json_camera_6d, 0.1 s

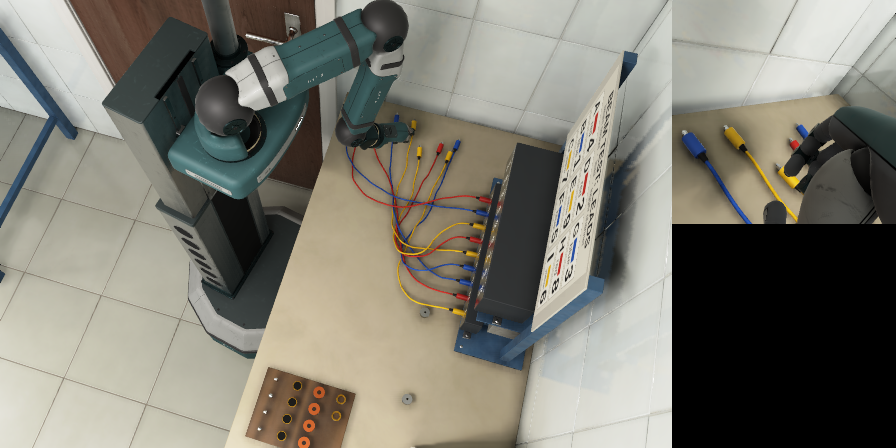R 156 -228 1752, 6 17 98, 98 -21 -2, 16, tips 17 25 106, 17 69 108, 6 43 74. Base. Camera 2420, -1 -38 -93
{"arm": {"position": [0.156, -0.228, 1.752], "rotation": [-0.205, -0.962, 0.180, 0.977, -0.212, -0.023], "gripper": 0.016, "thumb": [0.017, 0.025, 0.106], "index": [0.017, 0.069, 0.108], "middle": [0.006, 0.043, 0.074]}, "base": [0.000, 0.000, 0.000]}

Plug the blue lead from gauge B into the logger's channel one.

{"arm": {"position": [0.117, -0.252, 1.764], "rotation": [-0.086, -0.996, -0.038, 0.993, -0.083, -0.082], "gripper": 0.016, "thumb": [0.017, 0.025, 0.106], "index": [0.017, 0.069, 0.108], "middle": [0.006, 0.044, 0.073]}, "base": [0.000, 0.000, 0.000]}
